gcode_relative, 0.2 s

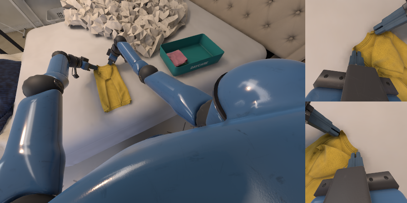R 814 -25 29, 37 49 -79, 84 -54 6, 4. L 818 90 25, 32 -52 -79, -87 -50 -2, 3. Base. Camera 88 -29 585, 42 -22 -88, -45 -89 0

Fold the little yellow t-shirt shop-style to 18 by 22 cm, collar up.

T1 G91 G1 X0.4 Y0.3 Z15.0
T2 G91 G1 X-0.1 Y0.1 Z14.3 A0.0 B0.0 C0.0 S1.1
